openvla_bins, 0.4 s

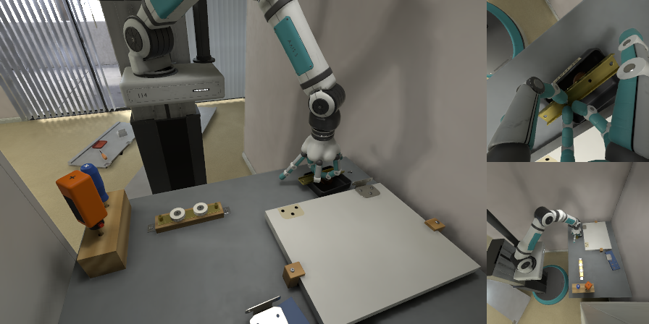R 233 41 717, 11 77 63, 32 57 -75, 13, tips 0 -15 133, 106 -34 135, 8 12 133, -9 12 133, -105 -34 136. Camera 493, 1 -80 -59

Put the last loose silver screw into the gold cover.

127 119 121 125 124 130 28 128 126 128 130 127 126 130 130 128 126 130 128 127 128 128
